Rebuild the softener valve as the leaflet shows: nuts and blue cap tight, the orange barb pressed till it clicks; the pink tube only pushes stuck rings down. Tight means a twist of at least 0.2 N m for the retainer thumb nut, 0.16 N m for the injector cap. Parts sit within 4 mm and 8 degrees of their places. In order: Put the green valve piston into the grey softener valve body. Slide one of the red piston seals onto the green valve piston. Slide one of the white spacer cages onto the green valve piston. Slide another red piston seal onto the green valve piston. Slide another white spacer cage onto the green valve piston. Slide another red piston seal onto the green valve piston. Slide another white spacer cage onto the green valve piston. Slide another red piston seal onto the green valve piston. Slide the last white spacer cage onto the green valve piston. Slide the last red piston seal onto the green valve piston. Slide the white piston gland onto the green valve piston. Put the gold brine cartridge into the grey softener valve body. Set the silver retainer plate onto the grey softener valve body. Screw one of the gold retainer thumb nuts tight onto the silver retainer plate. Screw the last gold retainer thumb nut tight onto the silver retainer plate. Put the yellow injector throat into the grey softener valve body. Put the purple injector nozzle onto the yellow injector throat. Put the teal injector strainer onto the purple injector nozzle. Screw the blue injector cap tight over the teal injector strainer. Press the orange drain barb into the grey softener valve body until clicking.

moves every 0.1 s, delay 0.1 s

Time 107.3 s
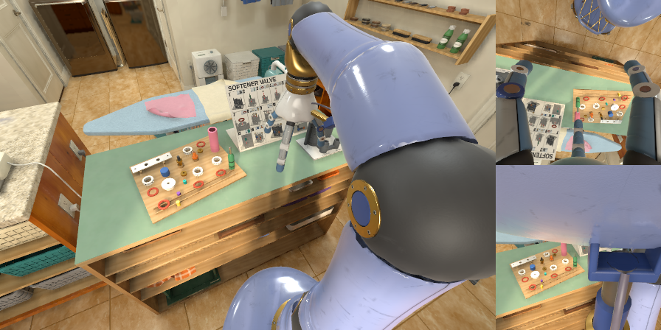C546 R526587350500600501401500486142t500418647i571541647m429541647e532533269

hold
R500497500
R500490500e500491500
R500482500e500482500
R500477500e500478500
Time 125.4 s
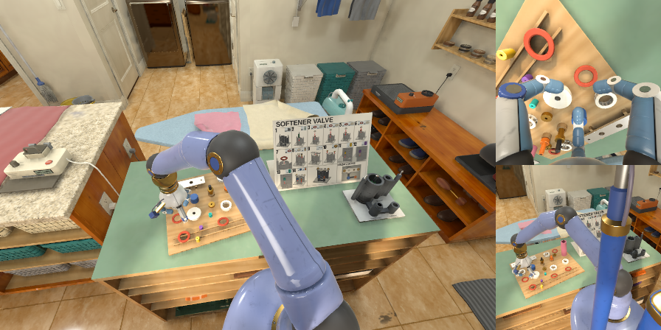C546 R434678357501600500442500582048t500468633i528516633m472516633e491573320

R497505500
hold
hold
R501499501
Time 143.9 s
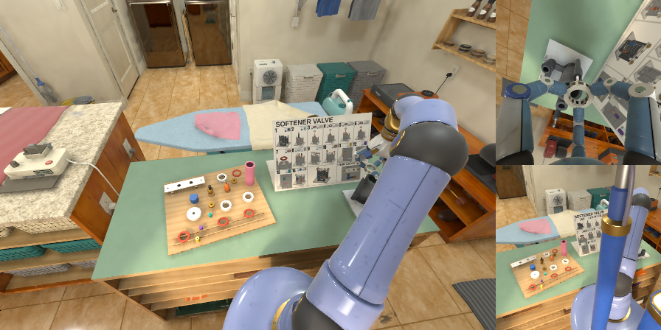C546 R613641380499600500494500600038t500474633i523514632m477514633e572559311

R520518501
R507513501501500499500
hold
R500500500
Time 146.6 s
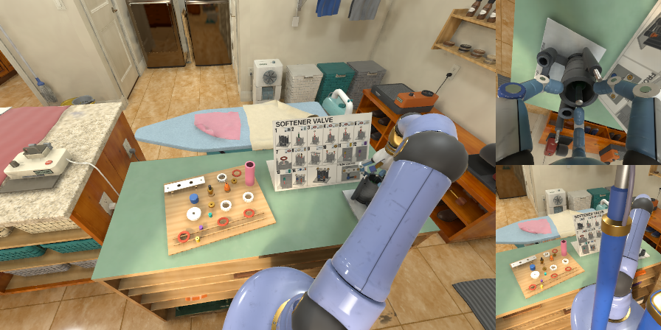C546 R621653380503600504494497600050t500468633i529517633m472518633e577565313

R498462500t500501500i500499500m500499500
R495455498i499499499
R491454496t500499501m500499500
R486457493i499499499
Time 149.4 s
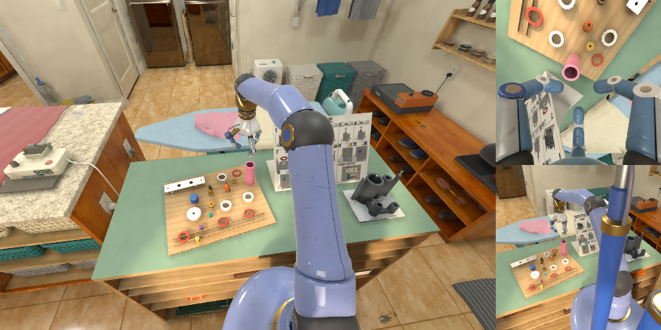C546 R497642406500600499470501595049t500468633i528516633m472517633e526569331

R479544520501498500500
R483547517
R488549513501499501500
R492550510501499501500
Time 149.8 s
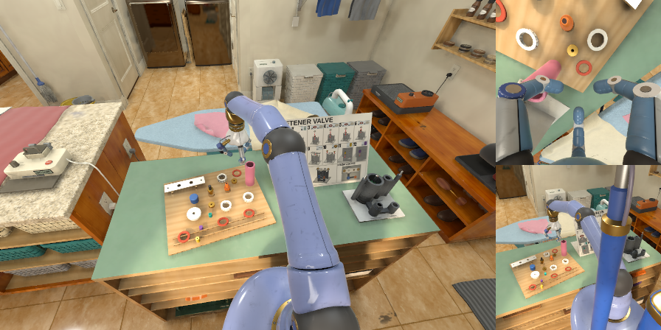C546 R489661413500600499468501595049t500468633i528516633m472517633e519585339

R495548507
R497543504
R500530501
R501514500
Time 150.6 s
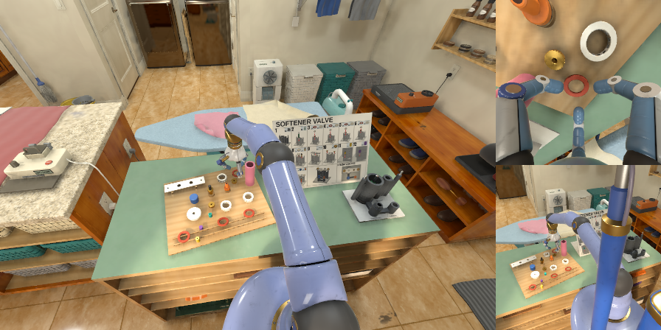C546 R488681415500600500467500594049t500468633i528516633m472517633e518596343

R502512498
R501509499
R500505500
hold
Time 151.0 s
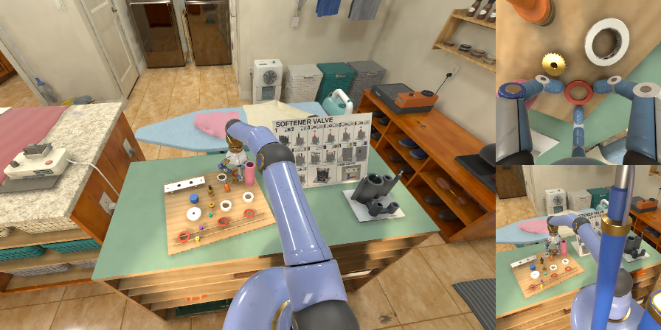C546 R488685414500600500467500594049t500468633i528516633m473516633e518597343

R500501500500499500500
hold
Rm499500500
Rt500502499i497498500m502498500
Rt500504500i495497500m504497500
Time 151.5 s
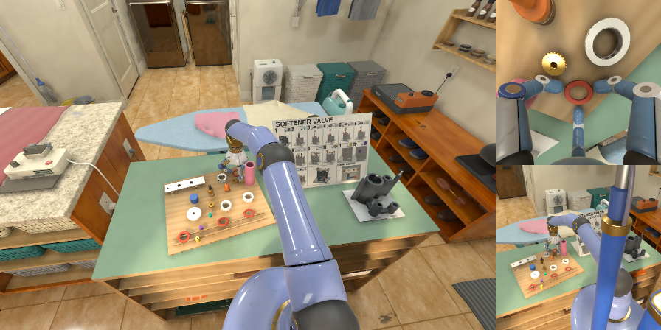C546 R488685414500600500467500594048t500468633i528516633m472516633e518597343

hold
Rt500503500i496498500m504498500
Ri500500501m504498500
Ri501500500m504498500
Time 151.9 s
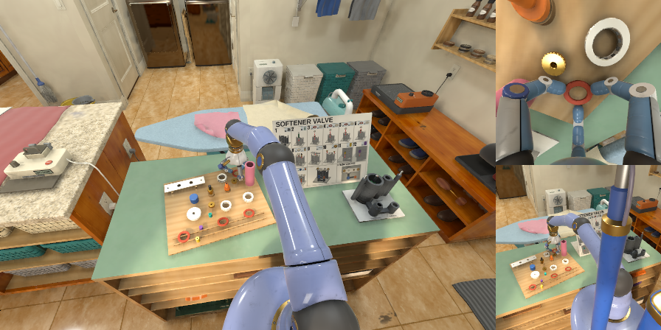C546 R488685414500600500466500594040t500471633i524514633m476514633e518597343

Ri501500500m504498500
Rm504498500
Rm504497500
Rt500502499i497498499m502499499
hold
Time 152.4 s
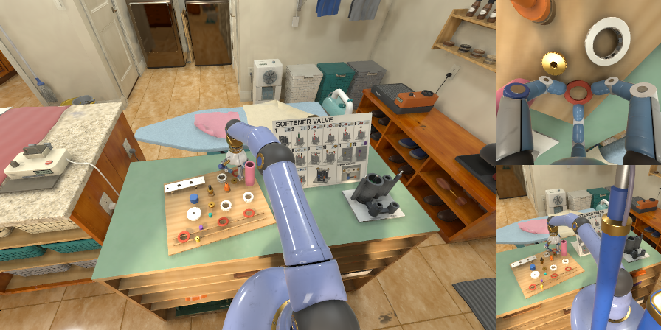C546 R488685414500600500467500594037t500472633i525514632m480512633e518597343

hold
R499499499
R500495499
R500488500
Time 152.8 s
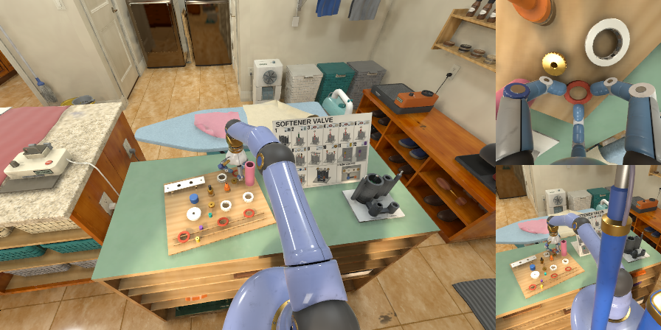C546 R488685414500600500466500594036t500472632i523514632m480512632e518596343

R501476500i499499500m501499499
R502465498
R505456495500501500500t500502500m502498499
R508452493e511470490
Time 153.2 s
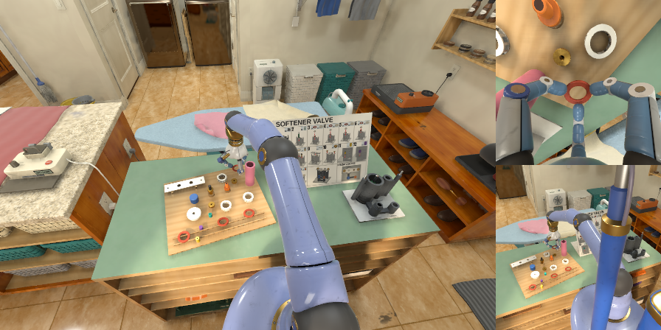C546 R489673414500600500467500594035t500473632i523513632m480512632e519591341

R512451490i498499500
R515454488499501500500i498499499
R518456485
R521459481499502499500
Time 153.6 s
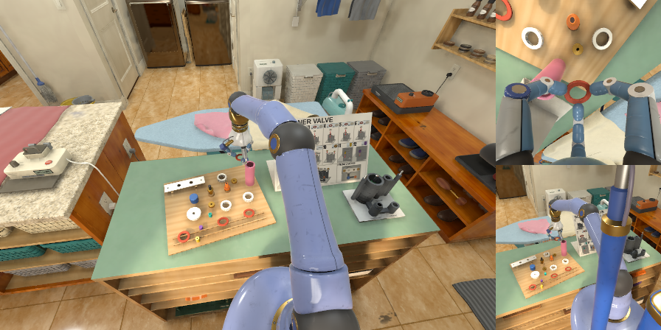C546 R495650408500600501468499595035t500473633i523513632m480511632e526572334

R526460478
R529463476499502500500
R534464473499502500500
R537467470499503500500
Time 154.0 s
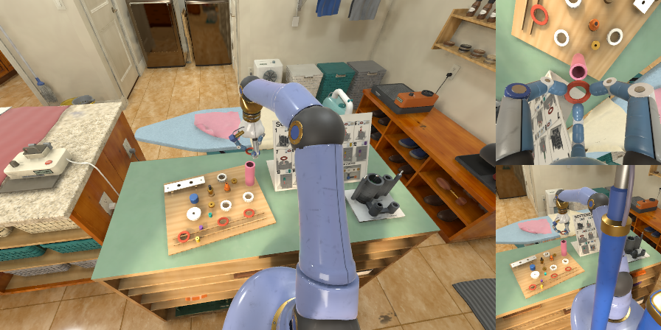C546 R507634398500600501471499596034t500473633i523513632m480511632e533557322

R541469468499503500500
R543472467499503500500
R547475466499503500500
R549478467499503500500
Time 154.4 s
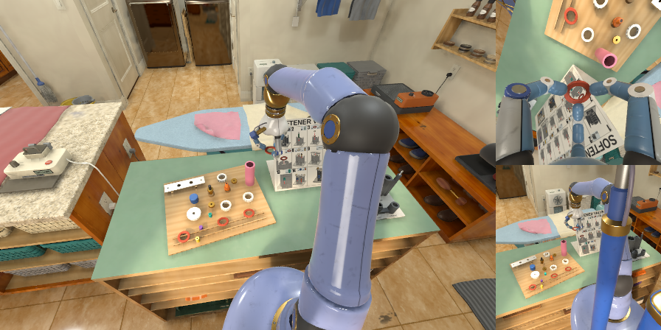C546 R526622384500600501475499597034t500473633i523513632m480511632e540544305

R553480468499504500500
R555482470499504500500
R557485473499503499500
R559488478499503499500
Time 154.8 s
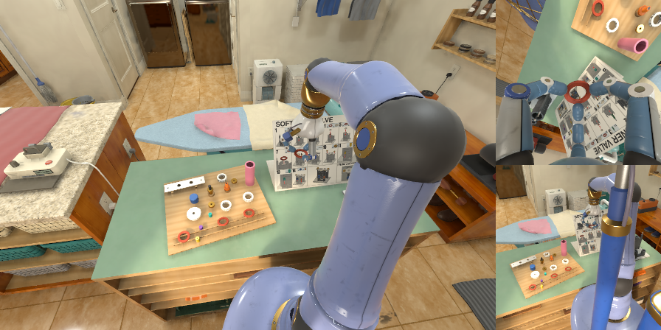C546 R546615372500600502479498598034t500473633i523513632m480511632e543539293

R561491484499504500500
R563493489499503500500
R563495496499503500500
R563498502499503499500e527510514
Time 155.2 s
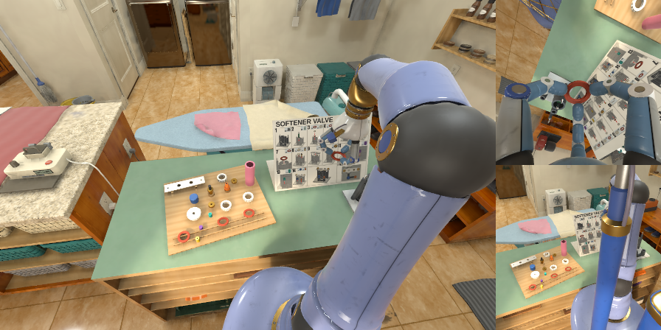C546 R576611366499600501485499599034t500473633i523513632m480511632e550539290

R561503509500503499500
R558508513500503499500
R552513516500502499500
R546517517
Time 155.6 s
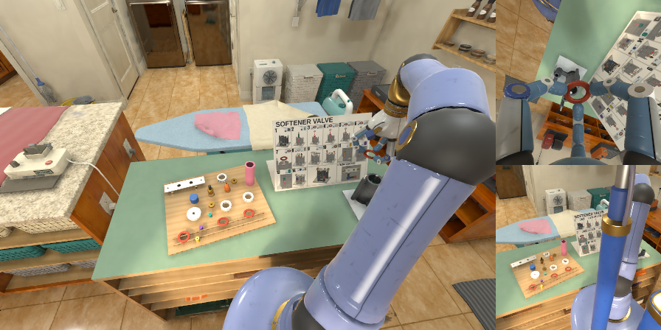C546 R598613370499600500488500599034t500473633i523513632m480511632e560544296

R539522517501501499500t500502499m501500500
R534526516501502499500
R527530514
R521534511
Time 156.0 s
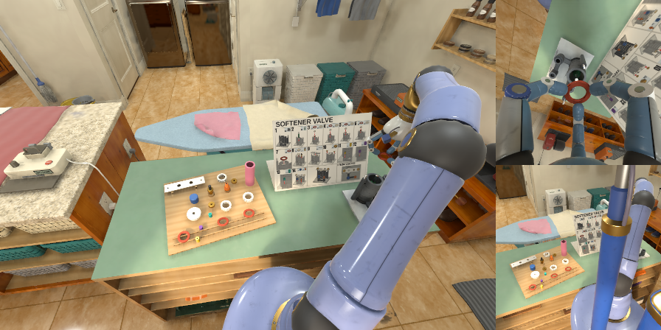C546 R616625377500600500490500599034t500474632i523513632m480512632e573558308

R516538508
R512541506
R507540504
R502535502
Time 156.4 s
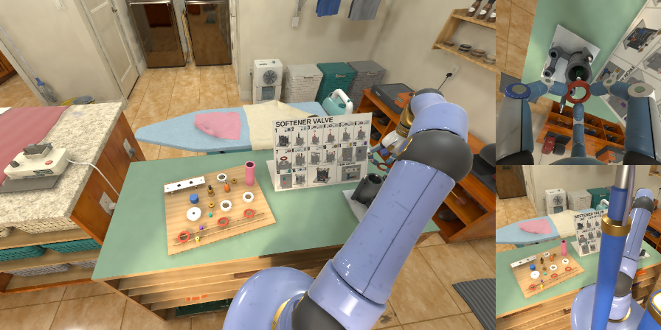C546 R621642380500600500490500600034t500474632i523513632m480512632e578565313

R500520501
R499507500500501500500
R500500500
hold
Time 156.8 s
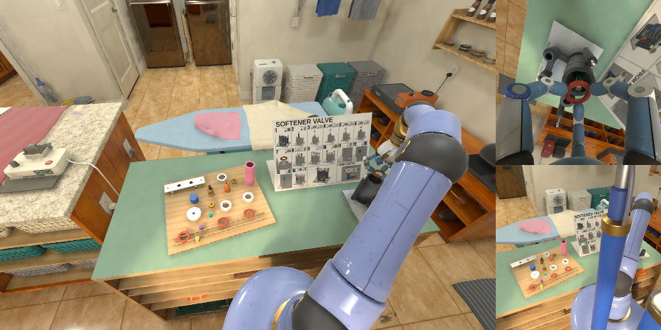C546 R622647380500600500491500600034t500474632i523513632m480512632e578566314

R500501500
R499507500501500499500
R499514501502500499500
R500514501
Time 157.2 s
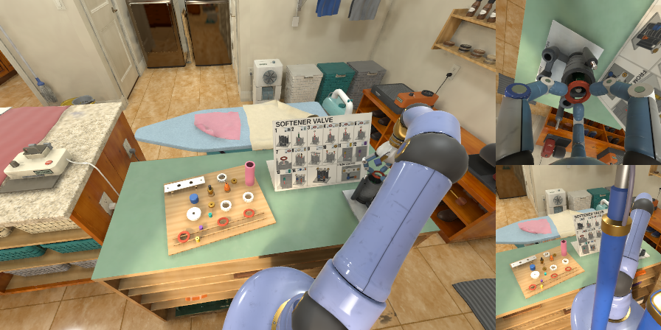C546 R621650380501600502491498600034t500474632i523513632m480512632e578566314

R500511500
R500509499
R500507500
R500504500
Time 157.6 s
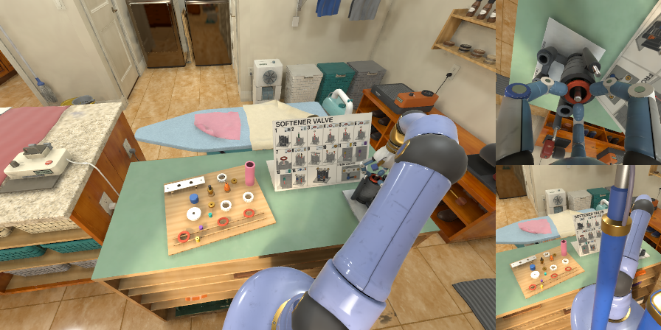C546 R622654380501600502491498600034t500474632i523513632m480512633e579567314

hold
hold
hold
Rt500501500i498500499
Rt500501500i499500500m501500500
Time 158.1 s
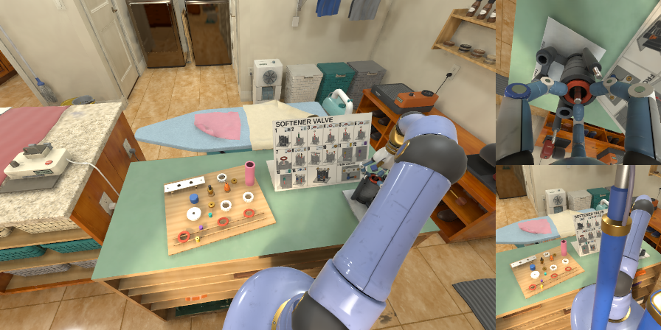C546 R622655380501600502491498600035t500474632i523514632m480512633e579567314

Rt500499500i501500500m499500500
Rt500498500i502501500m499501500
Rt500497500m498501500
Rt500497500i503502500m497502500
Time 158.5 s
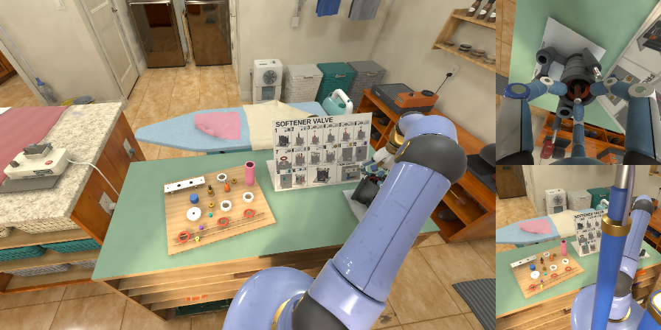C546 R622655380501600502491498600038t500472632i524514632m479513633e579567314

Rt500494501i505503503m493504500
Rt500494502m493504501
Rt500494502m494503501
Rt500496502i504502502
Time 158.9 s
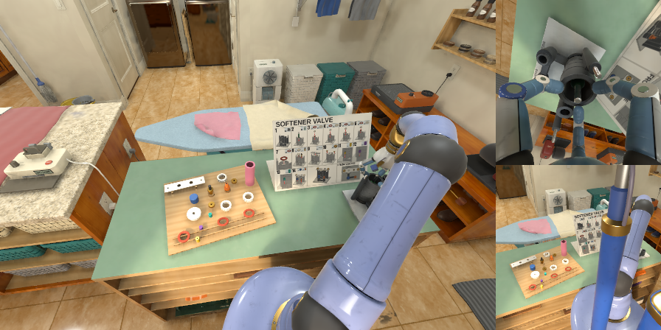C546 R622654380501600502491498600049t500467633i527516634m472516633e579567314

R500500500i504502502
R500489500i504502502
R498477500
R487475499t500502499i499499499
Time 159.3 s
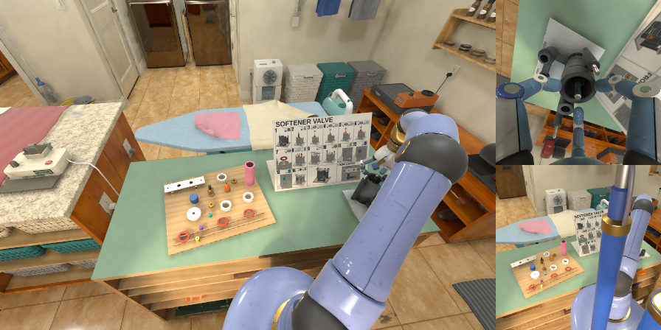C546 R621649380501600502491498600054t500464635i531518636m471517633e578565313

R473480497t500503499
R456486495500502500500
R443490492500503500500
R435492492499505500500
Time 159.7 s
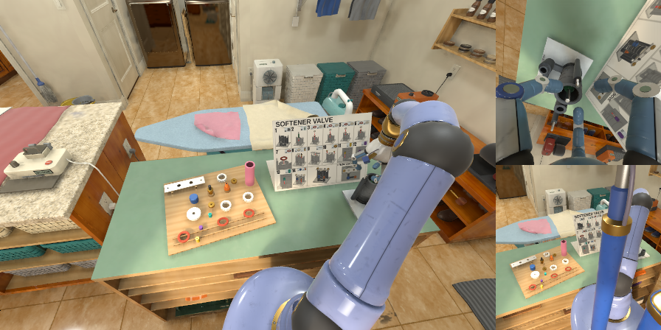C546 R607644379501600503493497600051t500467634i529517634m471517633e571558310

R433494493499506501500
R432495495499507501500
R433494496499509501500e474485489
R432494497499510501500
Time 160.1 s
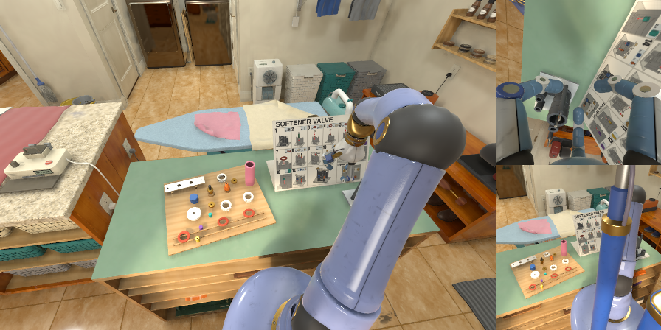C546 R579641376502600502502498600051t500467634i529517634m471517633e557547304

R433495499499510501500
R433497501499510501500
R434499502499510501500
R436504503500510501500
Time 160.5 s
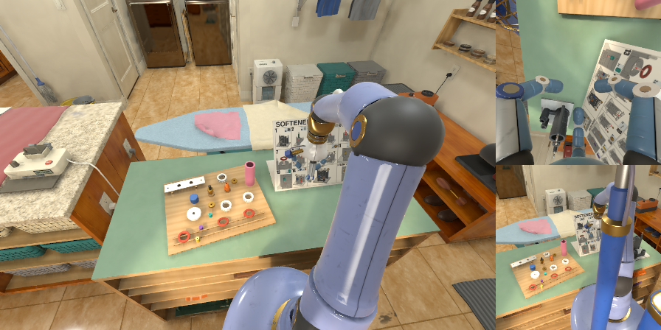C546 R549639376501600501518499598051t500467634i529517634m471517633e546543301

R438508505500509501500
R441513505499508501500
R446518505500507501500
R453523505500506501500
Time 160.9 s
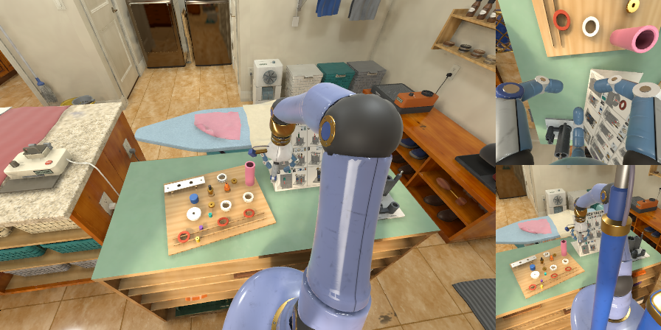C546 R523644378501600500531500595051t500467634i529517634m471517633e537544305

R461527505500505501500
R468532504500505501500
R473536503501504500500
R479541502501503500500
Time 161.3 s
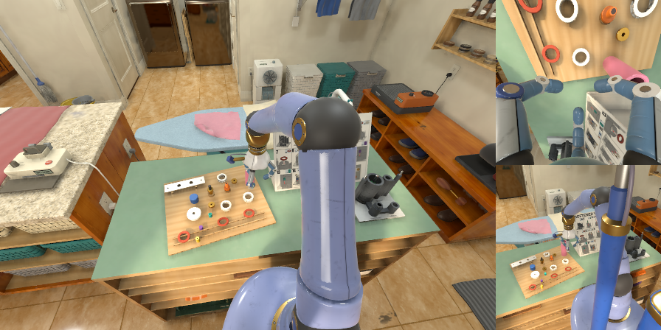C546 R505659380501600500539500592051t500467634i529517634m471517633e528552316

R485544502
R492543501
R497537500e499518517
R499522499e502511510
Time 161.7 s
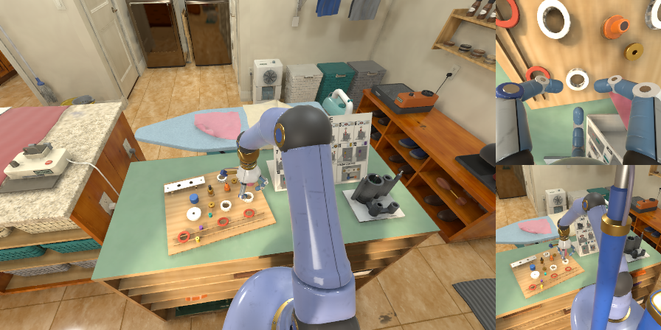C546 R501675380501600500540500592051t500467634i529517634m471517633e524558322

R500507500e501503503
R500500500500501501500e500499500
Re500499500
R501500500500500500500
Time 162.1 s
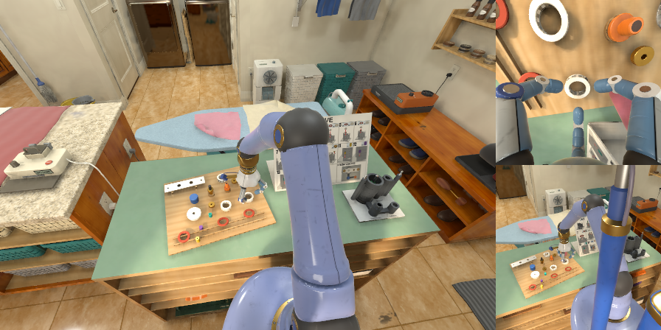C546 R501679380500600500541500591051t500467634i529517634m471517633e525561325

R501501500
R500506499
R501512499
R501513499501499500500
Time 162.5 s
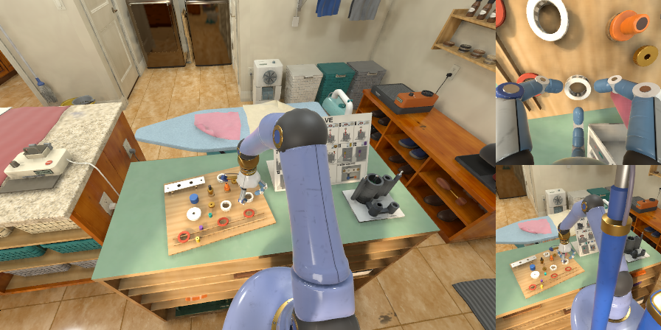C546 R501681380500600500541500591051t500467634i529517634m471517633e524562326

R500509499
R500504499500500500500
R500501500
R500500500
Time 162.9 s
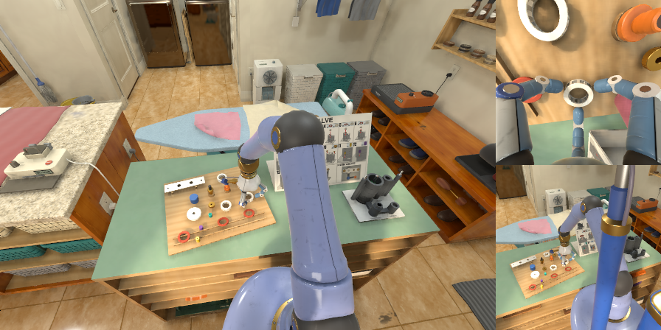C546 R501684380500600500540500592051t500467634i529517634m471517633e524564327

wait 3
Rt500504498i495497498m505497499
hold
Rt500503499
Rt500502500i496498500m504497500
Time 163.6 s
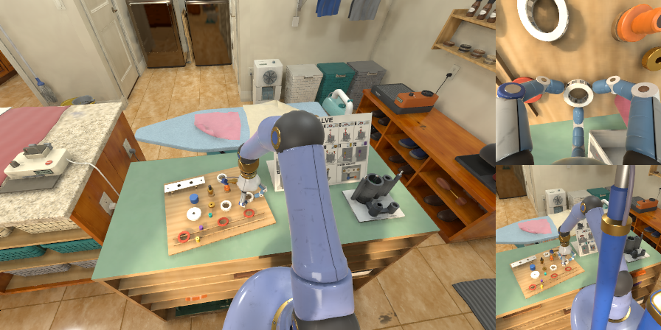C546 R501684380500600500540500592043t500470632i525515633m475515633e524564327

Ri496498500m504497500
Ri496498500m504497500
Rt500498500i498499498m502499498
Rt500500499i497498498m504499498
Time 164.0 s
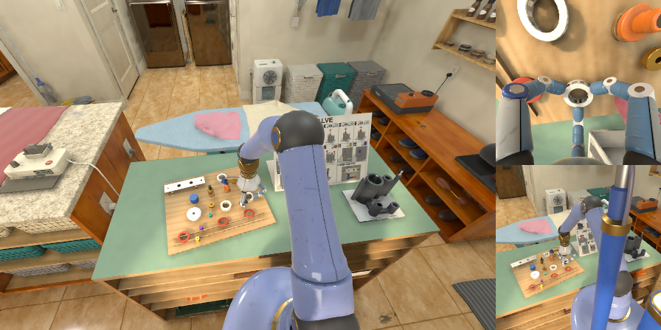C546 R501684380500600500540500592039t500471633i523513633m477513633e524564327

R500497500
R500492500t500501500m503499498
R501482500
R502470500i496499498
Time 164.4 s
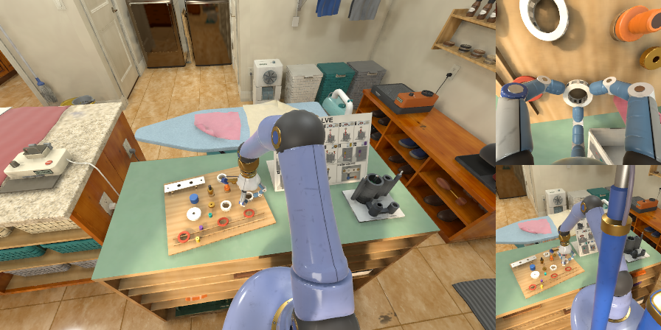C546 R501682380500600500540500592039t500470633i524513632m477512632e524562325

R505460500
R509454499
R514454498
R519455498
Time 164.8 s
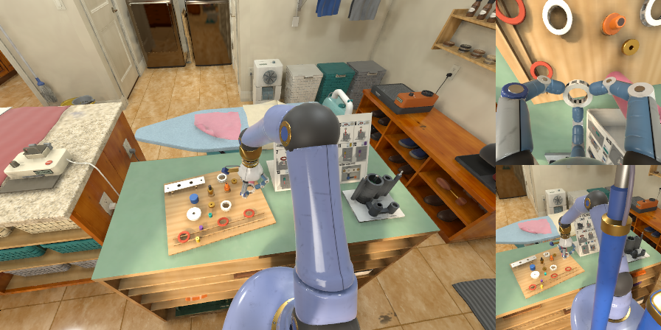C546 R504664380500600501540499592039t500470633i523512632m477512632e528552316

R525459498
R530463497
R535468496
R540473495
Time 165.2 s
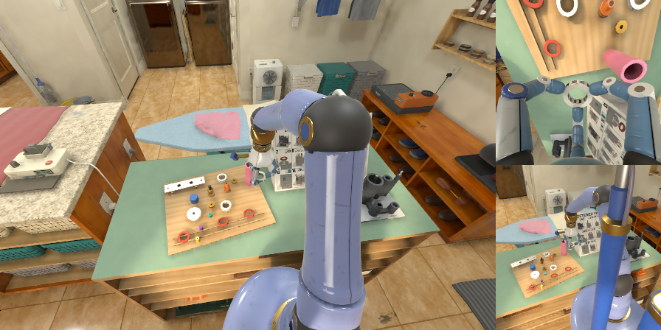C546 R514648379500600501540499592039t500470633i523513632m477512632e532547309

R544479495
R549483496
R553487496
R559492497
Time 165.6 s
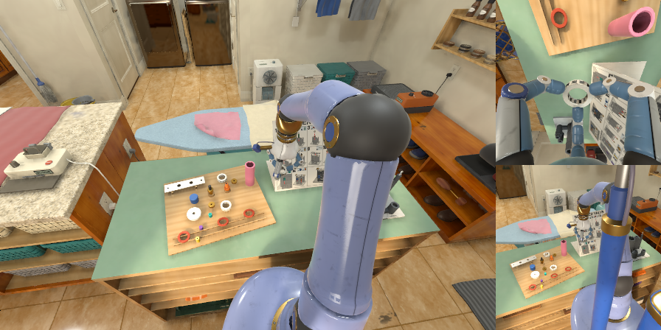C546 R535638376500600501540499592039t500470633i523513632m477512632e540542301

R562496497
R564500498500499500500t500501499i497500499e523504501
R564503500e525507504
R565505501e525510508
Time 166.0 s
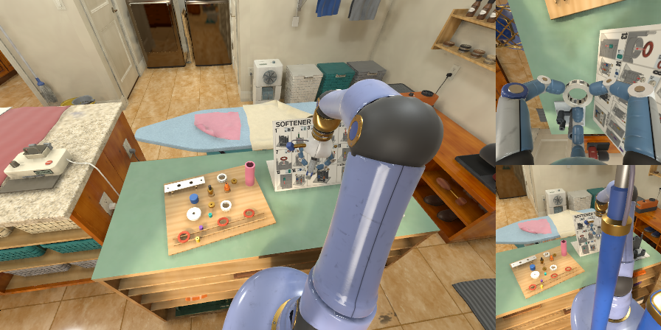C546 R562636375499600501539500592039t500470633i523513632m477512632e549544302

R564505503i497499499m503499499e525512510
R564505504
R564506505
R564506507
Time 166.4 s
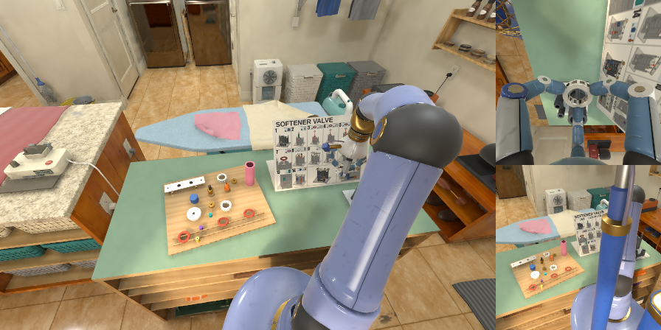C546 R590639376499600500539500592039t500470632i523513632m477512632e561550307

R562507507m503500499
R558508507
R545512506
R529516505
